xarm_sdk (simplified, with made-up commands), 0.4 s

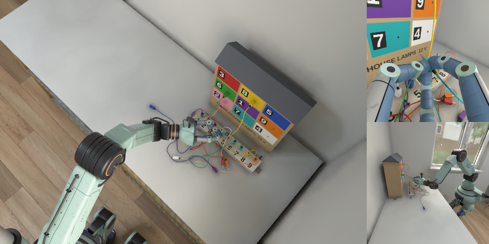R 619 -183 135, 55 -83 -6, -79 -50 -35, 2, tips 0 -4 143, 10 3 145, -11 4 145. Base. Camera 191 -310 1284, 32 21 -92, 58 -81 1
arm.set_servo_cartesian([618.9, -182.7, 135.0, -99.1, -69.2, -138.1])
arm.set_gripper_position(9)
arm.move_thumb(0.0, -4.4, 142.5)
arm.move_index(9.9, 2.9, 145.1)
arm.move_middle(-10.9, 3.6, 144.9)
base.move(0.0, 0.0, 0.0)

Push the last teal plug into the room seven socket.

arm.set_servo_cartesian([691.2, -215.7, 131.7, -118.7, -78.7, -107.1])
arm.move_thumb(0.0, -1.4, 140.5)
arm.move_index(-13.1, -2.1, 130.1)
arm.move_middle(12.0, -1.6, 130.9)
base.move(-0.1, 0.0, 0.0)
